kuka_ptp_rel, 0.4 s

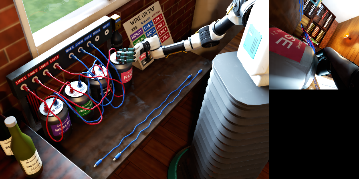R joints 2 32 58 -29 58 -26, 511 -399 211, 100 -7 0, 7 98 16, 6, tips 8 39 123, 26 59 126, 1 62 127, -13 58 123, -28 53 110. Torso joints 452. Base. Camera 668 773 1187, -14 -68 -72, -98 19 1

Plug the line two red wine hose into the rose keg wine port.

PTP_REL {A1 0.06, A2 0.17, A3 2.05, A4 0.67, A5 -0.20, A6 0.01}
GRIP(0.0)
SET_thumb({thumb_x -3.7, thumb_y -38.0, thumb_z 19.2})
SET_index({index_x 1.1, index_y 21.7, index_z 8.0})
SET_middle({middle_x -0.9, middle_y 15.6, middle_z 5.7})
SET_ring({ring_x -0.7, ring_y 13.8, ring_z 2.8})
SET_little({little_x -0.1, little_y 9.1, little_z 0.0})
